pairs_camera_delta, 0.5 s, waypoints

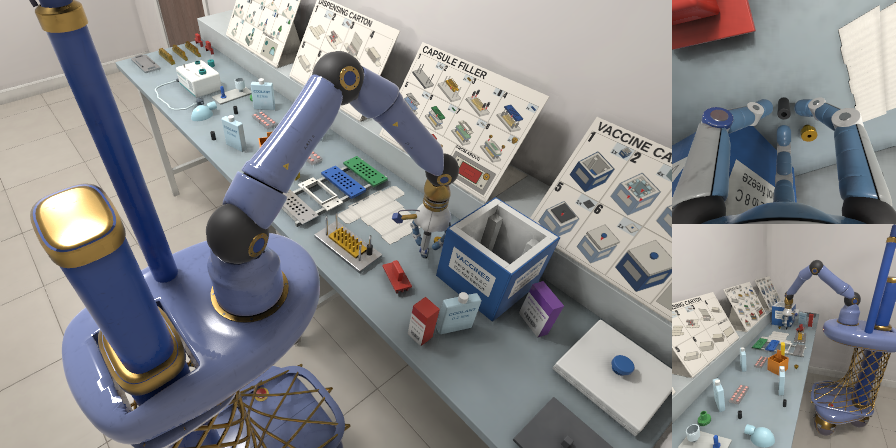R 238 59 1188, 1 71 70, 38 -65 66, 29, tips 0 -23 146, 19 11 146, -20 11 146. Base. Camera 906, 0 -72 -69

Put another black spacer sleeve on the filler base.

position x=+0 y=+6 z=+6 rotation rx=+0.1 ry=+0.1 rz=+0.0 grip=-6 thumb thumb_x=+0 thumb_y=+4 thumb_z=+0 index index_x=-3 index_y=-2 index_z=+0 middle middle_x=+3 middle_y=-2 middle_z=+0 | base forward=+0 left=+0 turn_left=+0.0
